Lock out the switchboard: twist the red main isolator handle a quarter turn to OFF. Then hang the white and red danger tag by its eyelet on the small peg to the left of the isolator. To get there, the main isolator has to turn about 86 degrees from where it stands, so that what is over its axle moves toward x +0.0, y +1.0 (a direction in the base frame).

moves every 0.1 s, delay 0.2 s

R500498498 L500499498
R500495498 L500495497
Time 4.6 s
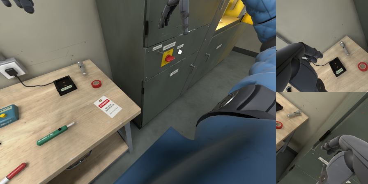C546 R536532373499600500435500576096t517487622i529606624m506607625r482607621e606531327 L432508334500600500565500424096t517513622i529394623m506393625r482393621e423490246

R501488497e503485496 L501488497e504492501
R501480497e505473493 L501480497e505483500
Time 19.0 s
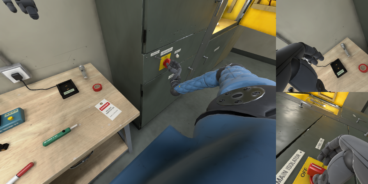C546 R561604422449470580584501554032t516523623i526571625m506571625r485571621e593563335 L431512336500600500565500424084t517503624i528404625m506403625r483403621e422492248

R495503460488491507500 L507530501t500488500i499512500m500512500r501512500
R487504463487490508500 L508533502t500489500i499512500m500512500r501512500
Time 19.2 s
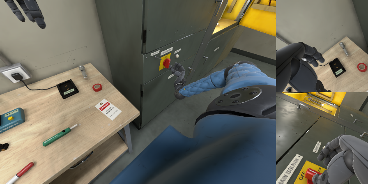C546 R564604413447472580582505557032t517523623i526571625m506571625r485571621e598559333 L432518337500600500565500424070t517497624i527411625m506410625r484410621e420494248

R484505466487489508500 L508533502t500490500i499511500m500512500r501511500
R484505468487489508500 L508534502t500491500i500505500m500505500r500505500
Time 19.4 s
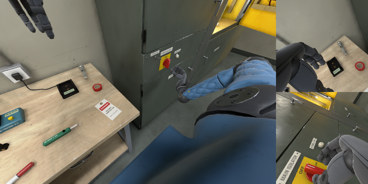C546 R562605405443477579578516561032t517523623i526571625m506571625r485571621e602554330 L434525338500600500564500423055t517489624i527419625m506418625r484418621e418496249

R484505468486489507500 L508534502501501500500t500498500i500504500m500504500r500504500
R484504467486489507500 L508534502t500497500m500502500
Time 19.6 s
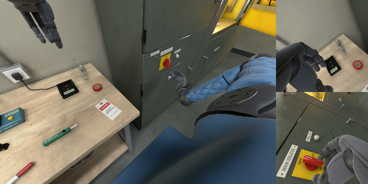C546 R559607398438481576571527565032t517523623i526571625m506571625r485571621e605550329 L436533339500600500564500423042t517483624i526426625m506425625r485425621e416499250

R483504467487489507500 L508534501i500502500m500501500
R484505468487489508500 L509534501500501500500t500491498i500506499m500503499
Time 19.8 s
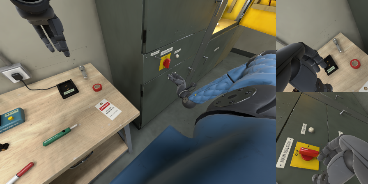C546 R555609391433486573564538566032t517523623i526571625m506571625r485571621e607546327 L438541340500600500564500423038t517481624i526427625m506426625r485426621e415502251

R484505468486489508500 L509534502t500498500i500501500m500501500e498523510
R484505468486489507500 L508535502i500499500e498527511
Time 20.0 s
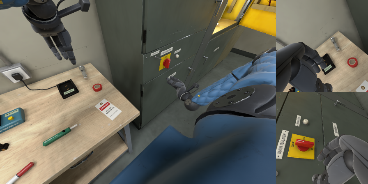C546 R551610384428489569557548567032t517523623i526571625m506571625r485571621e608543326 L440548340500600500564500423035t517480624i526428625m506427625r485427621e414505252

R483505468486489507500 L508535502e499525509
R482505468486489507500 L508534502500501500500e500528510
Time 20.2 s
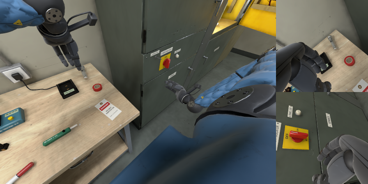C546 R548612377424492564548559565032t517523623i526571625m506571625r485571621e610540324 L442556341500600500563500422030t517476623i526431624m506429624r485427621e414509254

R482506467487489507500 L508534502e502529511
R481507467486489507500 L508534502e503528509
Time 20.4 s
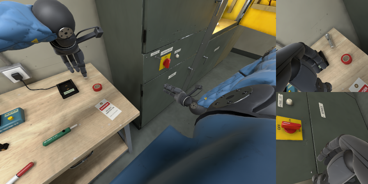C546 R544613370419494558540568562032t517523623i526571625m506571625r485571621e611538323 L443564342500600500563500422033t517478624i526429625m506428625r485427621e413515256

R480506467486490506500 L508534502e503531508
R478506467486490506500 L509534502501501500500e504529507
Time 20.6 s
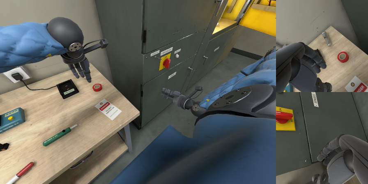C546 R540615363415495552531576557032t517523623i526571625m506571625r485571621e611537323 L445572343500600500562500422033t517478624i526428625m506428625r485427621e413521259

R476507466486489506500 L508533502e505529506
R475507465485489506500 L508534502e506532505
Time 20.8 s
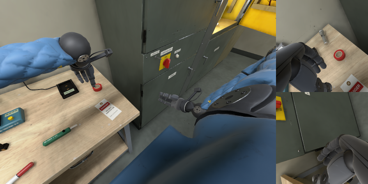C546 R535617355411497546523583550032t517523623i526571625m506571625r485571621e611536323 L447580343500600500562500422033t517478624i526428625m506428625r485427621e414527260

R474508465485489505500 L508535501500501500500e508529506
R470508464485489504500 L508534502e509526504
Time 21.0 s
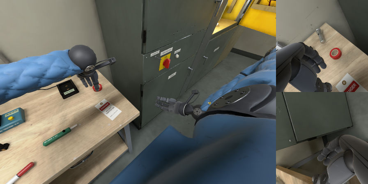C546 R529619348408497539515589542032t517523623i526571625m506571625r485571621e611537323 L449588344500600500562500421034t517478624i526428625m506428625r485427621e415534262

R467509463485489503500 L507534502e510530503
R465509464486489502500 L507531501e509529501
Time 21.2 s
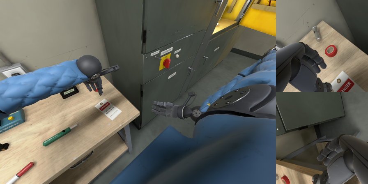C546 R523621340405498532509594533032t517523623i526571625m506571625r485571621e610539323 L450595345500600500561500421034t517478624i526428625m506428625r485427621e416540263

R464510465486489502500 L504529500e508521501
R466508467487490502500 L502525500e507515501
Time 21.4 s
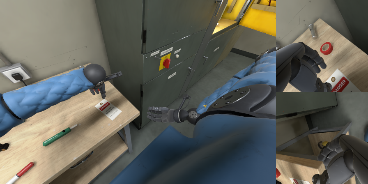C546 R516623332403499525504597522032t517523623i526571625m506571625r485571621e609543325 L452603346500600500561500421034t517478624i526428625m506428625r485427621e418546263

R470507471489492501500 L501521499e505517499
R476505477492494500500 L501517498e504518498
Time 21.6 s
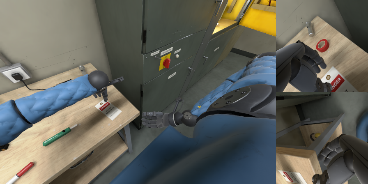C546 R508626324401499517501599512032t517523623i526571625m506571625r485571621e607548327 L453610346500600500561500421034t517478624i526428625m506428625r485427621e420551263

R483503483494495500500 L500512498e503514498
R492502490 L500506499e502507498
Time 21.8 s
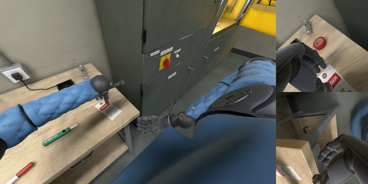C546 R502627318401500512500600504032t517523623i526571625m506571625r485571621e604553328 L453614346500600500561500421034t517478624i526428625m506428625r485427621e421555263

R498500497499499500500 Le501503499
R500499499
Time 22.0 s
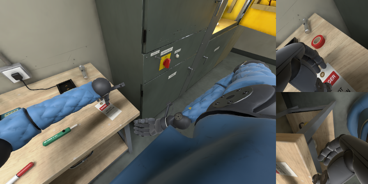C546 R499628315400500508500600500032t517523623i526571625m506571625r485571621e602557329 L453617346500600500561500421034t517478624i526428625m506428625r485427621e422558263

hold
L499498498
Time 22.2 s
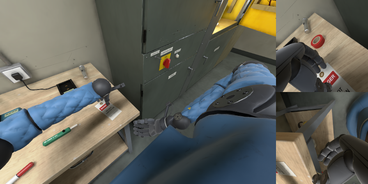C546 R499628315400500508500600500032t517523623i526571625m506571625r485571621e602557330 L453617346500600500561500421034t517478624i526428625m506428625r485427621e422558263

hold
R500499499
hold
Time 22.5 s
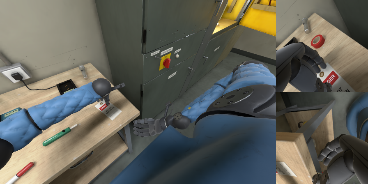C546 R498628315400500508500600500032t517523623i526571625m506571625r485571621e602557330 L453617346500600500561500421034t517478624i526428625m506428625r485427621e422558263

R500500499
hold
hold
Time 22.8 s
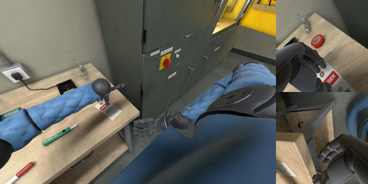C546 R498628315400500508500600500032t517523623i526571625m506571625r485571621e602557330 L453617346500600500561500421034t517478624i526428625m506428625r485427621e422558263

hold
L500504499
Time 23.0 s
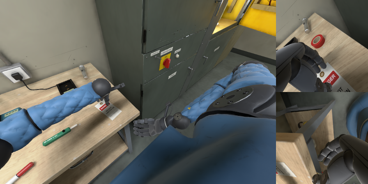C546 R498628315400500508500600500032t517523623i526571625m506571625r485571621e602557330 L453617346500600500561500421034t517478624i526428625m506428625r485427621e422558263

L500509498
L500513498
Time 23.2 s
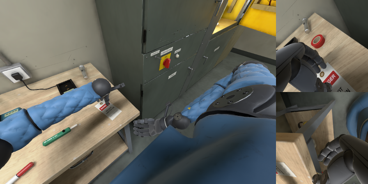C546 R498628315400500508500600500032t517523623i526571625m506571625r485571621e602557330 L453617346500600500561500421034t517478624i526428625m506428625r485427621e422558263

L500514498
L500511498
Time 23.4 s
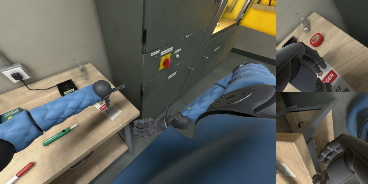C546 R498628315400500508500600500032t517523623i526571625m506571625r485571621e602557330 L453620346500600500561501421034t517478624i526428625m506428625r485427621e422559263

L500507498
L503503495
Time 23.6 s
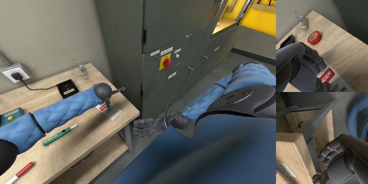C546 R498628315400500508500600500032t517523623i526571625m506571625r485571621e602557330 L453623346500600500561500421034t517478624i526428625m506428625r485427621e423561262

L508502491
L513502487t500502500
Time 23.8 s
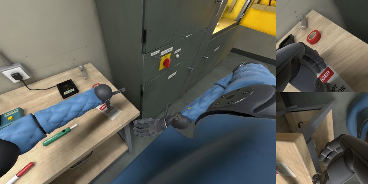C546 R498628315400500508500600500032t517523623i526571625m506571625r485571621e602557330 L453624346500600500561501421033t517478624i526428625m506428625r485427621e423562262

L516502483
L520502479t500504500e501514495
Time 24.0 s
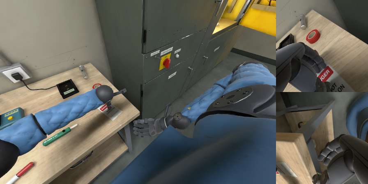C546 R498628315400500508500600500032t517523623i526571625m506571625r485571621e602557330 L455624344500600501561501421031t517476623i526428625m506428625r485427621e423562262

L522502476t500505501e503519494
L523502475e504513496
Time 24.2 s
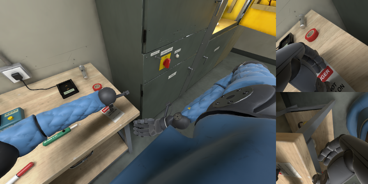C546 R498628315400500508500600500032t517523623i526571625m506571625r485571621e602557330 L459624341500600501561501421031t517476623i526428625m506428625r485427621e422562262

L523502476t499505501e504508498
L522502478t499506501
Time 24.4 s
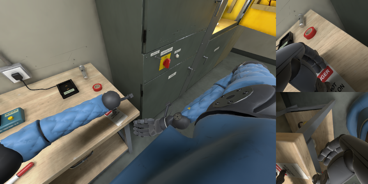C546 R498628315400500508500600500032t517523623i526571625m506571625r485571621e602557330 L464624336500600501561501421032t517476623i526428625m506428625r485427621e423566261

L518502481
R500498499 L514502484
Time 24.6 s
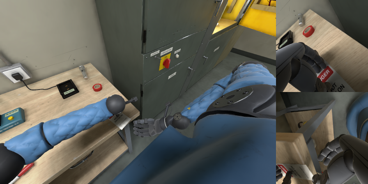C546 R498629315400500508500600500032t517523623i526571625m506571625r485571621e602557330 L469624332500600501561501421032t517477623i526428625m506428625r485427621e423568260

L511502487
L506502492t500505500
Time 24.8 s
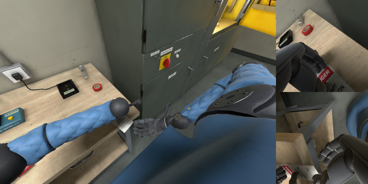C546 R498629315400500508500600500032t517523623i526571625m506571625r485571621e602558330 L472624329500600501561501421033t516478624i526428625m506428625r485427621e424569261

Lt500505500
hold
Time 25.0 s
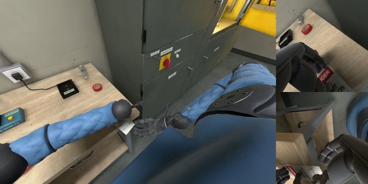C546 R498628315400500508500600500032t517523623i526571625m506571625r485571621e602557330 L474624327500600501561501421033t516478624i526428625m506428625r485427621e425569261

hold
hold
